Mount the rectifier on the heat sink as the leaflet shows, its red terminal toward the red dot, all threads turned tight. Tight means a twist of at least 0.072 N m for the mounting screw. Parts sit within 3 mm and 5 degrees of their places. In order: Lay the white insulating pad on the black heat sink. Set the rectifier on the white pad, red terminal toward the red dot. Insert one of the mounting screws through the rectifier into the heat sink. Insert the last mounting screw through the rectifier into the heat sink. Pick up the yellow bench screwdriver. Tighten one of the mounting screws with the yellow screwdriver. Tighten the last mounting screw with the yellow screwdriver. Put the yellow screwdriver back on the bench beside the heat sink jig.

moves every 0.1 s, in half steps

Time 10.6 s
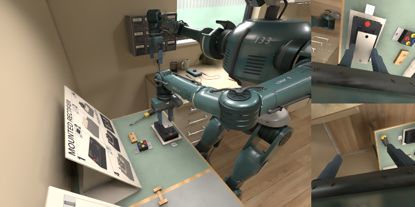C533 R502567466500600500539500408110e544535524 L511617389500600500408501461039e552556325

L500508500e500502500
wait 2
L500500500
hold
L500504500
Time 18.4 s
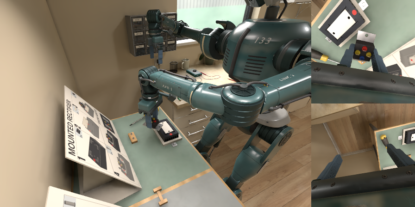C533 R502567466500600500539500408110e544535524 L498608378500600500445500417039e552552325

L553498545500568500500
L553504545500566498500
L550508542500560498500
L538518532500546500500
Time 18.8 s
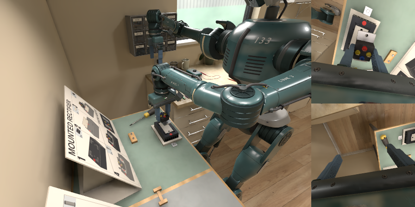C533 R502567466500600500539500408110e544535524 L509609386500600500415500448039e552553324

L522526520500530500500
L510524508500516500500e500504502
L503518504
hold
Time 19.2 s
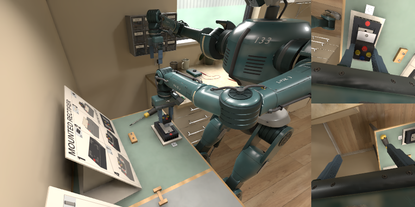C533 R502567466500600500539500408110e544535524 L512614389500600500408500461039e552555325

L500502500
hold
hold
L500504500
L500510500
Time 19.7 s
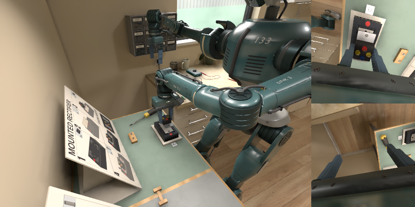C533 R502567466500600500539500408110e544535524 L512615389500600500408500461039e552555325

L500516500
L500522500
L502522500
L502520500
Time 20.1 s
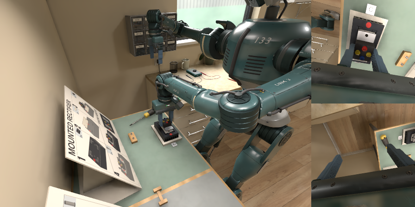C533 R502567466500600500539500408110e544535524 L512619389500600500408500461039e552558325

L500514498
L498508498
L500504500
L500502500
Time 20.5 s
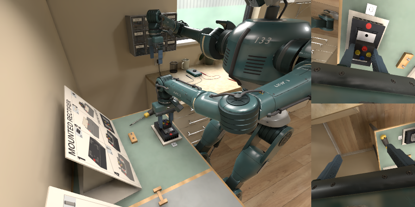C533 R502567466500600500539500408110e544535524 L512622389500600500408500461039e553559326

L500500500
L500500500
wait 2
L500500500500500500511
hold
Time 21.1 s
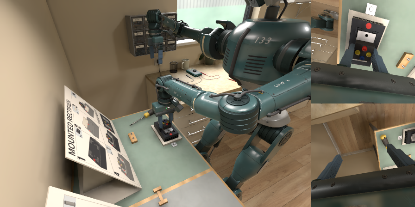C533 R502567466500600500539500408110e544535524 L512622389500600500408500461044e553559326

hold
hold
hold
hold
R496506489500510500460 L500492500
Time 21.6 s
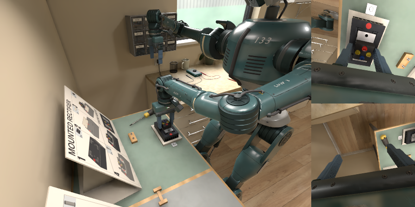C533 R502567466500600500538500408109e544535524 L512622389500600500408500461050e553559326

R491514471500520500460 L502482500
R483526448500536500460 L501466496
R478536431500552500460 L505452491
R475542419500558500460 L518446474
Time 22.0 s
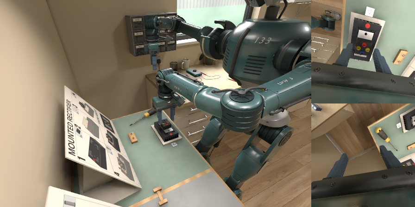C533 R499572456500600500513500401077e537527519 L512615388500600500408500461050e553556324

R473544415498562500460e439464444 L529444456
R472544414498564500460e436478436 L540448440
R472546412498564500460 L547454431
R472544412500564500500 L550456426e543472423
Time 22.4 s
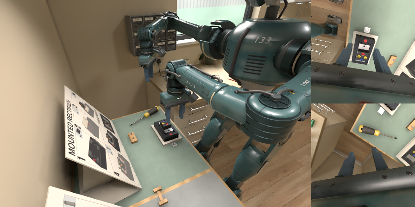C533 R492583434500600500461501408037e523520505 L522602374499600500408499461050e558551310

R472544412500564502500 L551454424
R472544414498564502500 L551456424
R472544414498564500500e456494412 L549456424
R470546412498566500500e461496405 L551456422
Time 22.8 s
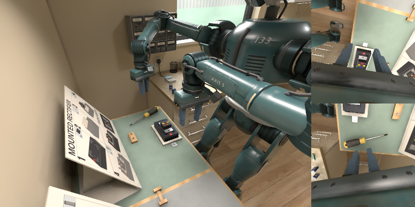C533 R486593415501600500422501438019e512517485 L533591357499600500408499461050e571545294

R470546410500566502500e464510403 L549456424
R472546410500566502500e471518404 L548458428
R472544412498564502500e479518404 L545460433
R470546414498564500500 L534472449
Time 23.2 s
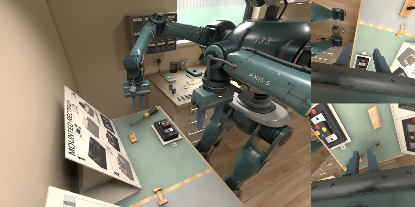C533 R479604396500600500401500483019e505520463 L543583341499600500408499461050e586541282

R471548416500564500500 L521482468
R474554423500562502500 L510492486
R478560435498558502500
R483562452498546502500 L500500500
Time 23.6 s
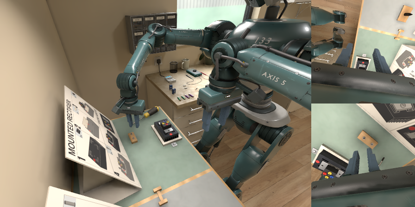C533 R474616380500600500404500527019e504530444 L545581338500600500408500461050e591540280

R489558472500532500500 L498500500
R494540487500516500500
R497522496
R500508500
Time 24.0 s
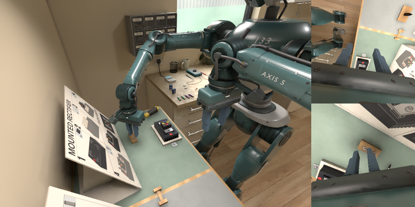C533 R473624378501600501407500537019e504537437 L545581338500600500408500461050e591540280

R500502500
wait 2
R498504500
R496508499
R493514497
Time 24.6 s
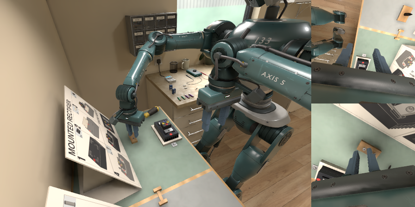C533 R473625377500600500407500537019e504538437 L545581338500600500408500461050e591540280

R493518497
R496518499
R498514500
R500510500
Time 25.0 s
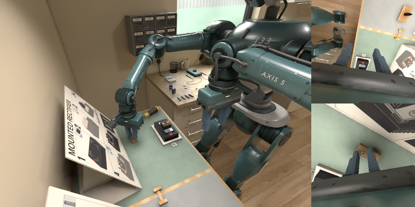C533 R472628377500600500407500537019e505541436 L545581338500600500408500461050e591540280

R500506500
hold
hold
R500500500500500500496
hold
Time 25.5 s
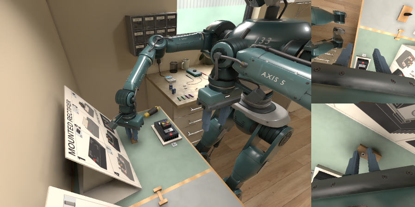C533 R472629377500600500407500537018e505541435 L545581338500600500408500461050e591540280

R500500500500500500496
R500500500500500500496
R500500500500500500496
R500500500500500500497
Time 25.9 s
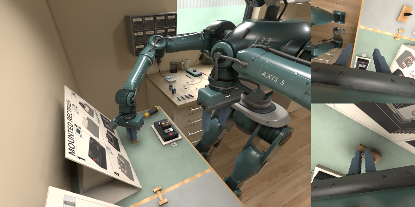C533 R472629377500600500407500537010e505541435 L545581338500600500408500461050e591540280

hold
R500500500500500500497
hold
hold
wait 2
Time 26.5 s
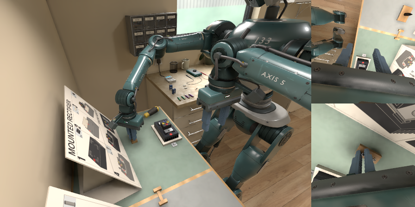C533 R472629377500600500407500537008e505541435 L545581338500600500408500461050e591540280

R500490500
R502478500
R508460501500494500500
R518444501500486500500
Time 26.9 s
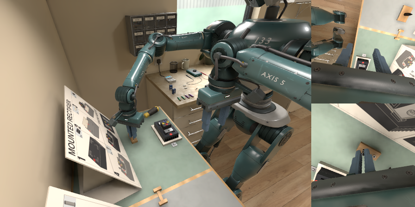C533 R472624377500600500406500535008e504538437 L545581338500600500408500461050e591540280

R535432504500474500500
R554428505500462500500e501438530
R570442508500456500500e504442532
R585464509500454500500e505454528
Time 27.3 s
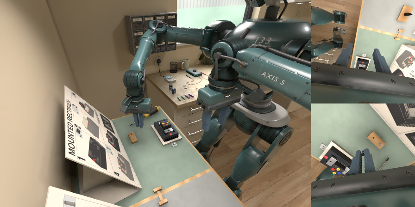C533 R484610378500600500401500510008e505525444 L545581338500600500408500461050e591540280

R593484510500454498500
R597498509500456498500
R597506509500458500500
R591508508500460500500
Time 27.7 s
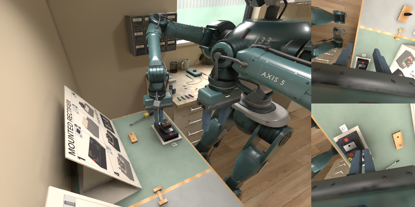C533 R505608380499600500403499476008e505520447 L545581338500600500408500461050e591540280

R566518506502470498500
R539528503502482498500
R518530501
R506522501500498500500
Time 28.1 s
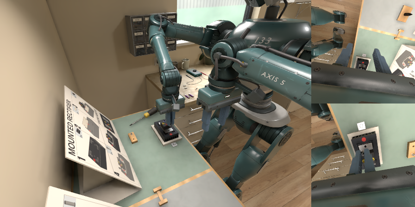C533 R515613381500600500408500461008e505521445 L545581338500600500408500461050e591540280

R500510500
hold
hold
hold
R498502500
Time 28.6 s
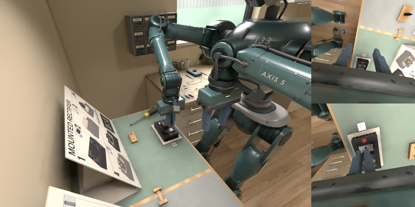C533 R515615381500600500408500461008e505522444 L545581338500600500408500461050e591540280

R496506499
R494508499
R493510497
R493512497
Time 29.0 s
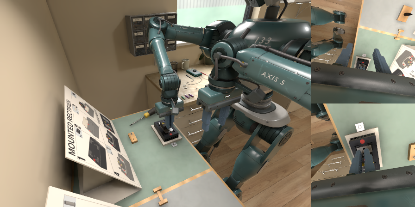C533 R514617380500600500408500461008e505523444 L545581338500600500408500461050e591540280

R494512499
R496510499e501500494
R500508500
R502508500
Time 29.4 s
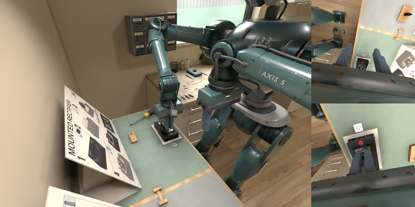C533 R513619380500600500408500461008e505524443 L545581338500600500408500461050e591540280

R500508500
R500506500
R500504500
R500504500
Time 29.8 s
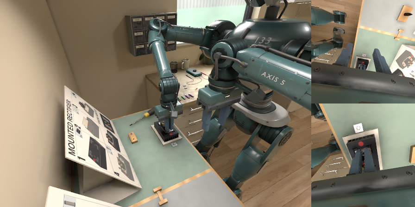C533 R513620380500600500408500461008e505525442 L545581338500600500408500461050e591540280

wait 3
R500500500
R500502500
R500506500
R500508500
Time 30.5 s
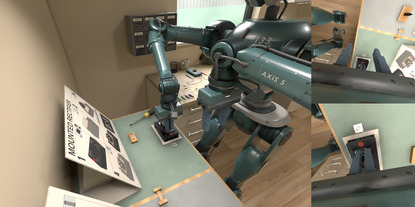C533 R514621380500600500408500461008e505525442 L545581338500600500408500461050e591540280

hold
R498504500
hold
hold
R498504500500500500512
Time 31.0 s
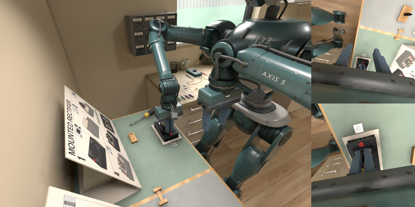C533 R513622380500600500408500461007e505526442 L545581338500600500408500461050e591540280

hold
hold
hold
hold
hold
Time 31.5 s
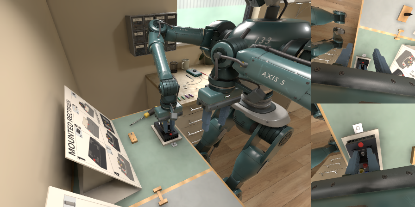C533 R513622380500600500408500461019e505526442 L545581338500600500408500461050e591540280

R500492500
R500482500
R500468500
R496456501500504500500
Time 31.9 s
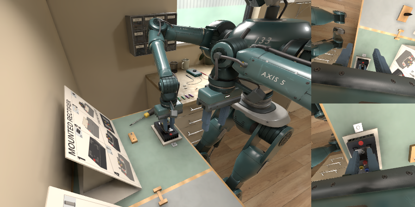C533 R513618380500600500408500461019e505524443 L545581338500600500408500461050e591540280

R480456502500512500500
R460462503500520500500
R438476507500530500500
R418488508500538500500
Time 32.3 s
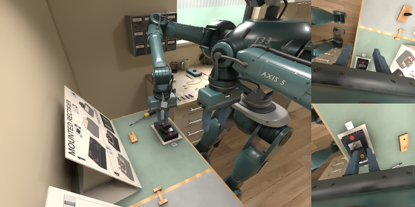C533 R507610381500600500404500472019e505521448 L545581338500600500408500461050e591540280

R408496510500542500500
R406500511500542500500e496514501
R408504508500542500500e497516494
R412510508500540500500e496522489
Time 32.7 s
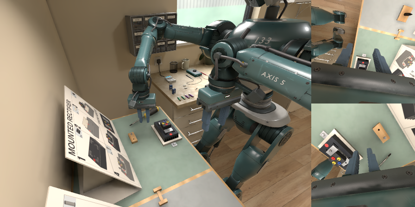C533 R487609383500600500400500504019e504524449 L545581338500600500408500461050e591540280

R422524508500540500500
R436540507500536502500
R456550504500526502500
R476550500500518502500
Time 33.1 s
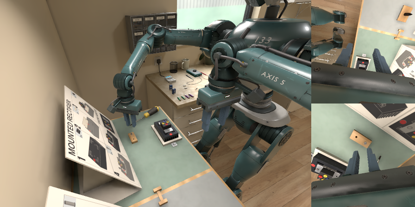C533 R470617385501600500406500534019e503532445 L545581338500600500408500461050e591540280

R490536500
R496520501
R500508500
hold
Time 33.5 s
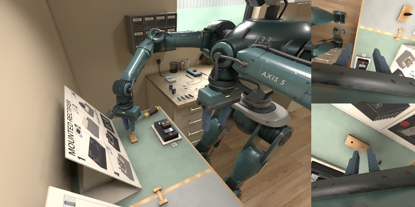C533 R468623385500600500407500537019e503536443 L545581338500600500408500461050e591540280

hold
hold
R500506500
R500512500
R502518500
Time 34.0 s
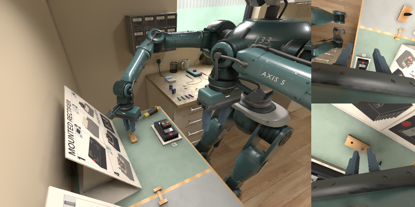C533 R468624385500600500407500537019e503536443 L545581338500600500408500461050e591540280

R502522500
R500520500
R500516500
R500510500
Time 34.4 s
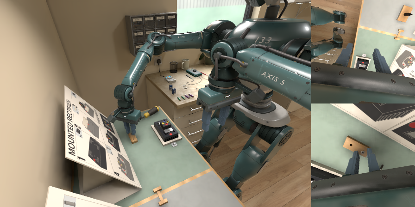C533 R469628385500600500407500537019e503539442 L545581338500600500408500461050e591540280

R500506500
hold
hold
R500500500500502500496
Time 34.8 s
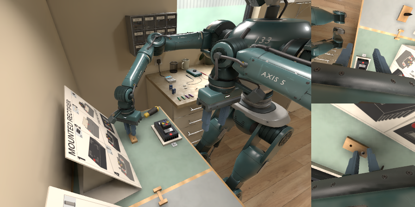C533 R469629385500600500407500537019e503540442 L545581338500600500408500461050e591540280

hold
R500500500500500500496
hold
R500500500500500500497
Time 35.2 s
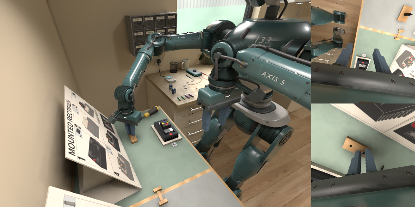C533 R469629385500600500407500538012e503540442 L545581338500600500408500461050e591540280

hold
R500500500500500500497
hold
hold
hold
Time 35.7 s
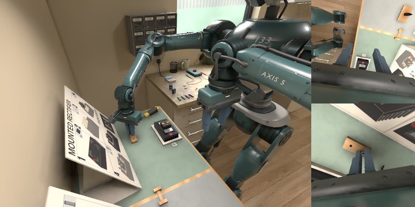C533 R469629385500600500407500538008e503540442 L545581338500600500408500461050e591540280

R500492500
R500480500
R506462501500494500500
R515448505500486500500
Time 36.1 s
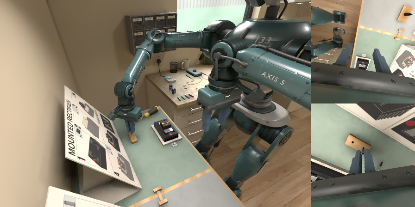C533 R469625385500600500407500536008e503537443 L545581338500600500408500461050e591540280

R530434511500474500500
R545430514500462498500
R562440517500456498500e507442541
R575456523500452500500e508452543
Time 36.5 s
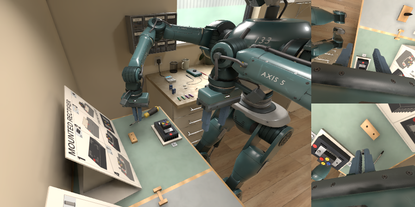C533 R481609389500600500400500506008e504525452 L545581338500600500408500461050e591540280

R588476527502450500500e508466543
R597494529502450498500e507476537
R590508527500454498500e505486528
R577518521500460500500
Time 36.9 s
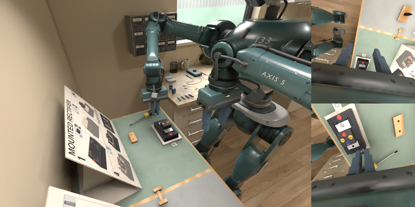C533 R499608394500600500404499473008e505519460 L545581338500600500408500461050e591540280

R551530515500472500500
R528536507500484498500
R511532502
R502522502
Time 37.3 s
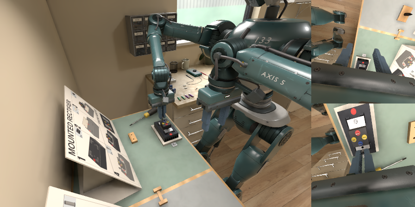C533 R506615396500600500409500460008e505521460 L545581338500600500408500461050e591540280

R500510500
hold
hold
R500502500
R500504500
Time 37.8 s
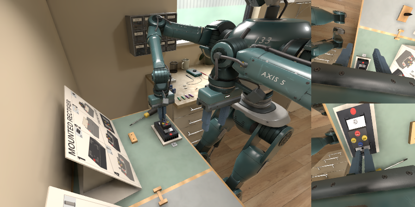C533 R507616396500600500408500460008e504522460 L545581338500600500408500461050e591540280

R500508502
R500512502
R500512500
R500510500e498514498
